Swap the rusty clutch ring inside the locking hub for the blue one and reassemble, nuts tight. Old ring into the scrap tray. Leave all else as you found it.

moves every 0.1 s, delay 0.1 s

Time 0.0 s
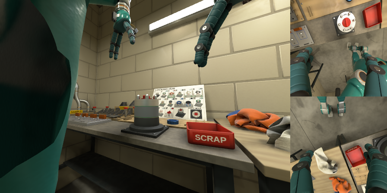C495 R541476285499600500432500574126t500425646i512574647m488574647e591431231 L476443345500600500568500427126t500575645i512426647m488426647e419418308 E547495

hold
R500497500e502504504 L499497500e498501504
R499489500e503508509 L499489499e496499510
R499481500501500499500e501505510 L499481499501500499500e496492512
R499475499e499499509 L499475499e497485508
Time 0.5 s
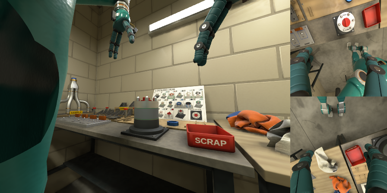C495 R541475285500600500432500574126t500425646i512574647m488574647e591436233 L475443344500600500568500427126t500575645i512426647m488426647e418420310 E547495

R499471499e496494507 L499471498e500480504
R500474499e495491504 L499474499500500500500e500478501
R500479500e496490502 L500479500e498478499
R501482501e495491501 L501481501e498476498
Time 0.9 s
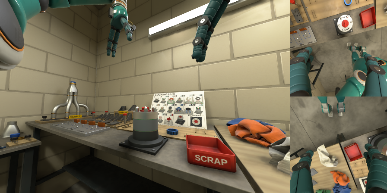C495 R540474283501600501432500574126t500425646i512574647m488574647e588444235 L474442343501600501568500427126t500575645i512426647m488426647e417423311 E547495

R501487501e496494500 L502486502e498475497
R501496501499500501500e498502501 L503496503499500501500e499483499
R501502502e499508502 Le501495502
L501503502
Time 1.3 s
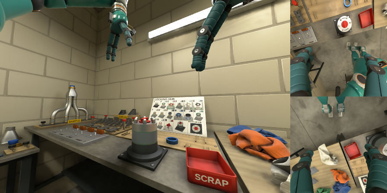C495 R539480283500600500432500574126t500425646i512574647m488574647e586452234 L474448343500600500568500427126t500575645i512426647m488426647e415423309 E547495

R500499500
hold
E495524
hold
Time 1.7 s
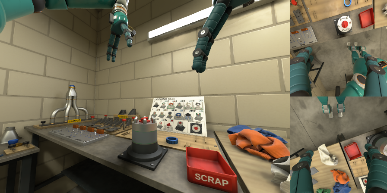C495 R539480283500600500432500574126t500425646i512574647m488574647e586453235 L474447343500600500568500427126t500575645i512426647m488426647e416423310 E547495

hold
hold
hold
hold
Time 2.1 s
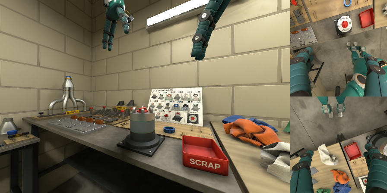C499 R538478283500600500431500572126t500425646i512574647m488574647e586451236 L472445342500600500569500428126t500575645i512426647m488426647e414421308 E546500

R503501498t500501500i500499500m500499500
R515505489500501500500t500509500i500491500m500491500e516493481
R528510478500502500500t500512500i500488500m500488500e527484463
R538513469500503500500t500511500i500489500m500489500e532481449
R542515466500503500500t500508499i500490499m500490499e531487445
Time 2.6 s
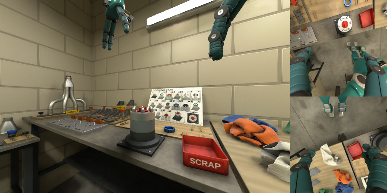C500 R545480278500600500432500573116t500433646i512566647m488566647e592448227 L472445342500600500569500428126t500575645i512426647m488426647e414421307 E546500

R543516466500503500500t500507500i500489500m500489500e529500447
R542516466500503500500t500506500i500489500m500489500e525509451
R543515466500504500500t500506500i500488500m500488500
R543515466499504500500t500507500i500489500m500489500
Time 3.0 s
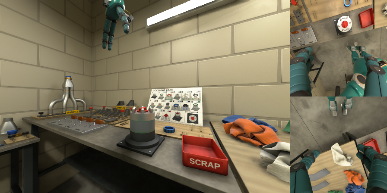C500 R563487263500600501436499577093t500442646i512553647m488553647e605446204 L472445342500600500569500428126t500575645i512426647m488426647e414421308 E546500

R543515466499503500500t500508500i500489500m500489500 L500499499
R542516467500503500500t500508500i500488500m500488500
R538514470500503499500t500508500i500488500m500488500e503506454
R532511474499503499500t500509500i500488500m500488500
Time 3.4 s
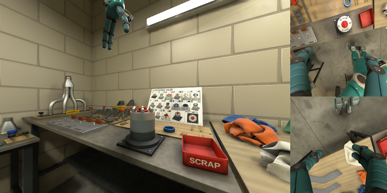C500 R582494248499600501440499580072t500451646i512540647m488540647e611453181 L472445342500600500569500428126t500575645i512426647m488426647e414421308 E546500

R522508482t500509500i500488500m500488500
R513505490t500510500i500488500m500488500
Rt500512500i500488500m500488500
R501500499t500512500i500494500m500494500
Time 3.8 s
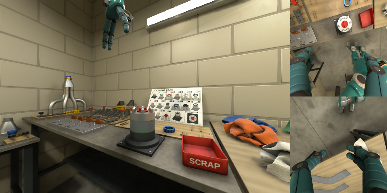C499 R592498239500600500442500581048t500461646i512526647m488526647e611454169 L472445342500600500569500428126t500575645i512426647m488426647e414421308 E546500

R500500500t500513500i500495500m500495500
Rt500513500
Rt500506498i500493498m500493498
Rt500517493i500485494m500485494
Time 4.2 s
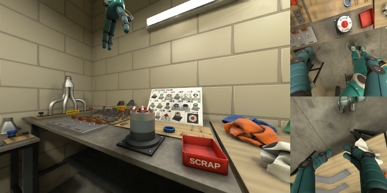C499 R593498239500600500442500581025t500476646i512519647m488519647e611454168 L472445342500600500569500428126t500575645i512426647m488426647e414421308 E546500

Rt500506498i500496499m500496499
Rt500513496i500493498m500493498 B500502502
Rt500495504i500508503m500508503 B501505504
B502509506
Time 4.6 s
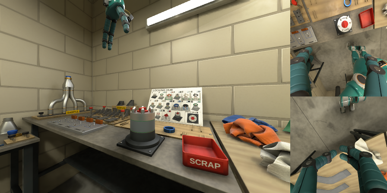C499 R593498239500600500442500581005t500488642i512510644m488510644e610454169 L472445342500600500569500428126t500575645i512426647m488426647e414421308 E546500

B502513508
B502516511
B503518513
B504521515
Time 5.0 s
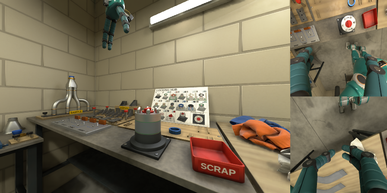C500 R592498239500600500442500581017t500482646i512516646m488516646e610454168 L472445342500600500569500428126t500575645i512426647m488426647e414421307 E546500

B504524517
B504527519
B504529521
B504531523
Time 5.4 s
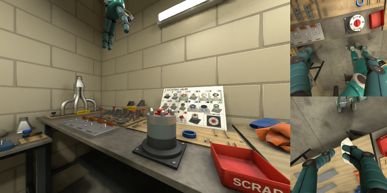C499 R593498239500600500442500581017t500482646i512517646m488517646e610454169 L472445342500600500569500428126t500575645i512426647m488426647e414421308 E546500

B505533524
B505535525
B505536525
B506537526
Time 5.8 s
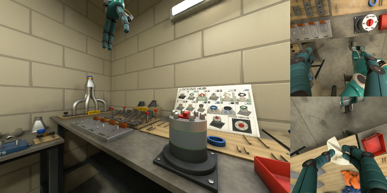C499 R592498239500600500442500581017t500482646i512517646m488517646e610454169 L472445342500600500569500428126t500575645i512426647m488426647e414421308 E546500

B506538527
B505538528
B505539528
B506539527
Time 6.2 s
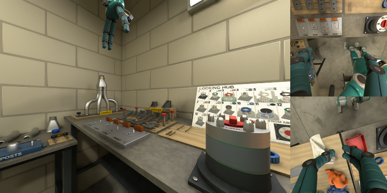C500 R592498239500600500442500581017t500482646i512517646m488517646e610454168 L472445342500600500569500428126t500575645i512426647m488426647e414421307 E546500

B506538527
B505537527
B505536526
B505535525
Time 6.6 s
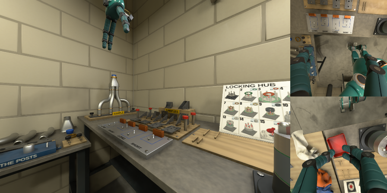C500 R592498239500600500442500581017t500482646i512517646m488517646e610454168 L472445342500600500569500428126t500575645i512426647m488426647e414421307 E546500

B505534524
B505533523
B505530522
B504527520
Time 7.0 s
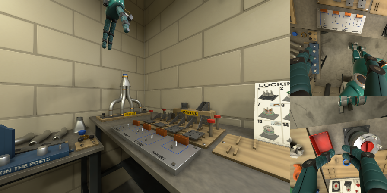C500 R592498239500600500442500581017t500482646i512517646m488517646e611454168 L472445342500600500569500428126t500575645i512426647m488426647e414421307 E546500

B504525518
B504523516
B503520514
B502516512
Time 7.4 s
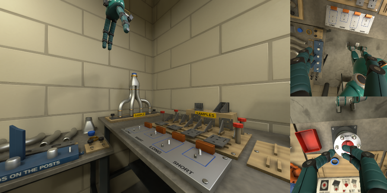C499 R592498239500600500442500581017t500482646i512517646m488517646e611454169 L472445342500600500569500428126t500575645i512426647m488426647e414421307 E546500

B502513510
B502510507
B501507505
B501504502
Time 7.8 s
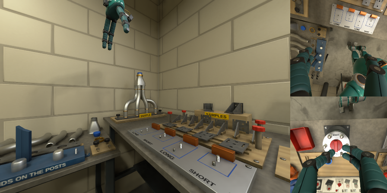C499 R592498239500600500442500581017t500482646i512517646m488517646e611454169 L472445342500600500569500428126t500575645i512426647m488426647e414421308 E546500

hold
hold
hold
hold
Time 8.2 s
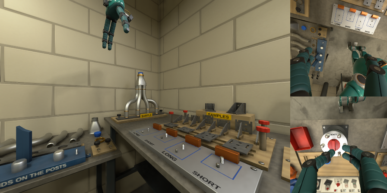C500 R592498239500600500442500581017t500482646i512517646m488517646e610454169 L472445342500600500569500428126t500575645i512426647m488426647e414421307 E546500

hold
E499500
E486502
E463507
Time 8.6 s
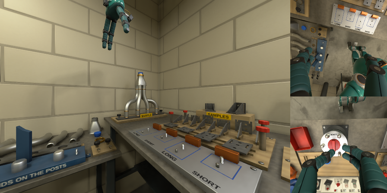C500 R592498239500600500442500581017t500482646i512517646m488517646e611454169 L472445342500600500569500428126t500575645i512426647m488426647e414421307 E546500

E432512
E401517
E375522
E356525
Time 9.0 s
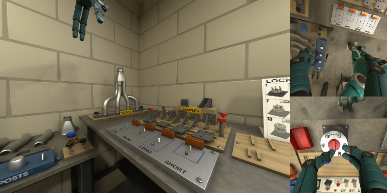C502 R587497261500600500424500565017t500482646i512517646m488517646e622453197 L445444332500600500585500447126t500575645i512426647m488426647e397420284 E532502

E345527
E343527
E350526
E366524
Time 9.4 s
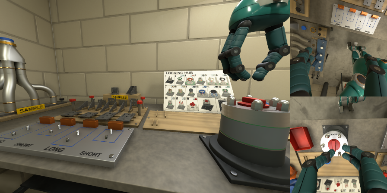C508 R548495307500600500400500505017t500482646i512517646m488517646e615451278 L392442277500600500600500509126t500575645i512426647m488426647e384417210 E494509

E390520
E420514
E453508
hold
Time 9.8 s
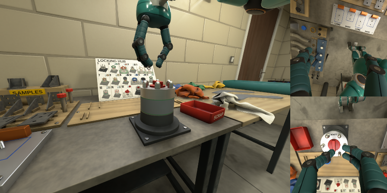C514 R502492321500600500411500455017t500482646i512517646m488517646e574449329 L382440217500600500582500558126t500575645i512426647m488426647e407415155 E464514

hold
hold
hold
hold
hold
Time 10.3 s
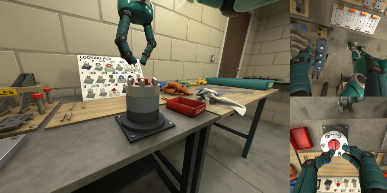C514 R494492321500600500415500448017t500482646i512517646m488517646e566448334 L383439208500600500577500564126t500575645i512426647m488426647e413415148 E460515

R505512507499504501500
R509523512499507502500
R508524510499505502500
R504520505
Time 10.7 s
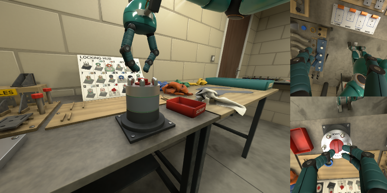C514 R497498324498600499411498453017t500482646i512517646m488517646e570450334 L383439208500600500577500564126t500575645i512426647m488426647e413415148 E460515

R501512501500501500500
R500504500500501500500
hold
hold
R500500500
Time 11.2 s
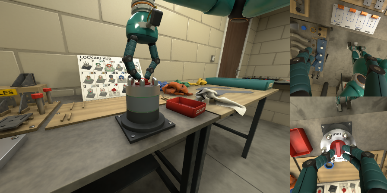C514 R497503325498600499411498455017t500482646i512517646m488517646e572452334 L383439208500600500577500564126t500575645i512426647m488426647e413415148 E460515

R500502500
R500504500
R500504500
R500503500
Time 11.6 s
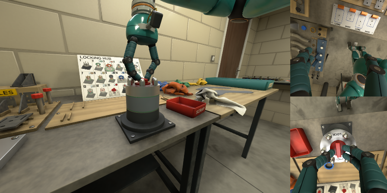C514 R497504325498600499411498455017t500482646i512517646m488517646e572453334 L383439208500600500577500564126t500575645i512426647m488426647e413415148 E460515

R500503500
R500504500
R500500500
Rt500499500
hold
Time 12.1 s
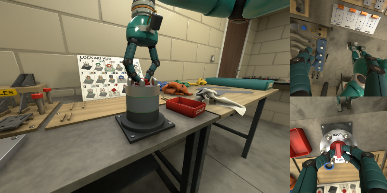C514 R497504325498600499411498455017t500482646i512517646m488517646e572453334 L383439208500600500577500564126t500575645i512426647m488426647e413415148 E460515

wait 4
Rt500504500i500496500m500496500
Rt500505500
Rt500505500i500495500m500495500
Rt500505500i500495500m500495500
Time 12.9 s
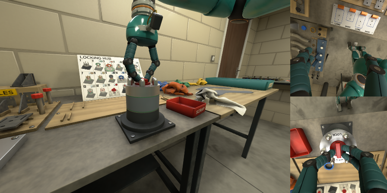C514 R497504325498600499411498455013t500484645i512514646m488514646e572453334 L383439208500600500577500564126t500575645i512426647m488426647e413415148 E460515

Rt500501500i500495500m500501500
Rt500502499i500499499m500498499
R500500500t500506497i500497498m500495498
Rt500510496i500494497m500492497
Rt500510496i500493497m500492497
R500502500t500510496i500493497m500492497
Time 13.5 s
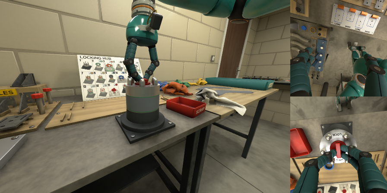C514 R497504325498600499411498455008t500487645i512512646m488513646e572453334 L383439208500600500577500564126t500575645i512426647m488426647e413415148 E460515

R500504500
R500504500
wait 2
Rt500518491i500486494m500485493
R500502500t500529482i500476488m500475487
R500497500t500534477i500472485m500471484
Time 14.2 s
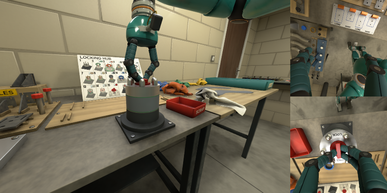C514 R497505325498600499411498455006t500488645i512511646m488512646e572453334 L383439208500600500577500564126t500575645i512426647m488426647e413415148 E460515

R500491500
R500485500
R499482501
R495479509
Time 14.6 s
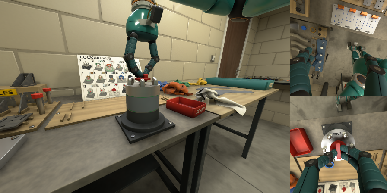C514 R497500325498600499411497455005t500489644i512511646m488512646e572452334 L383439208500600500577500564126t500575645i512426647m488426647e413415148 E460515

R490477520
R484485532
R479497541
R478507544
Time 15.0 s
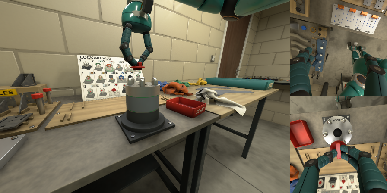C514 R492493336498600498411497455005t500489644i512511646m488512646e567451335 L383439208500600500577500564126t500575645i512426647m488426647e413415148 E460515

R479513543e476508505
R480521539e478508504
R481528536
R483533534
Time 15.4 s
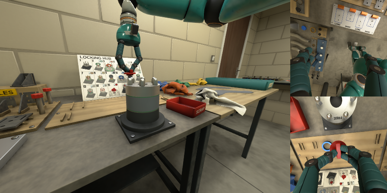C514 R483500354498600498411498455005t500489644i512511646m488512646e556454337 L383439208500600500577500564126t500575645i512426647m488426647e413415148 E460515

R483534534
R483535534
R483535533
R485537528500500501500
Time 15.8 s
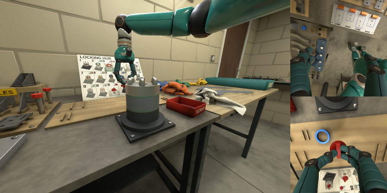C514 R476514369498600498411498455005t500489644i512511646m488512646e545462338 L383439208500600500577500564126t500575645i512426647m488426647e413415148 E460515

R489539521
R494534512
R498526504
R500514500
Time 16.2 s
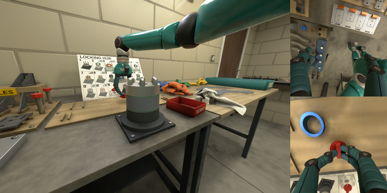C514 R472530377498600498411497455005t500489644i512511646m488512646e536470337 L383439208500600500577500564126t500575645i512426647m488426647e413415148 E460515

R500505499
Rt500533478i500472484
hold
hold
R500501500e500497500
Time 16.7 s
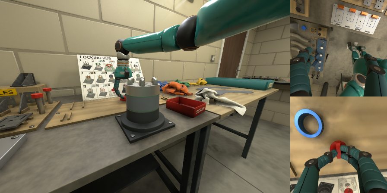C514 R472532377498600499411497455005t500489644i512511646m488512646e536472337 L383439208500600500577500564126t500575645i512426647m488426647e413415148 E460515

R500503500
R500504500
R500505500
R500503500
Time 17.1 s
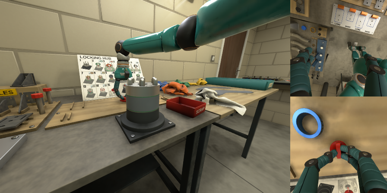C514 R472534377498600499411497455005t500489644i512511646m488512646e536472337 L383439208500600500577500564126t500575645i512426647m488426647e413415148 E460515

R500500500
hold
hold
hold
hold
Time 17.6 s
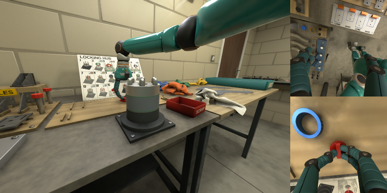C514 R472534377498600499411497455005t500489644i512511646m488512646e536472337 L383439208500600500577500564126t500575645i512426647m488426647e413415148 E460515

hold
Rt500527484i500477488m500476488
Rt500511495i500491496m500490496
Rt500499500i500501500m500501500
Rt500498500i500502500m500502500
Rt500497500i500503500m500503500
hold
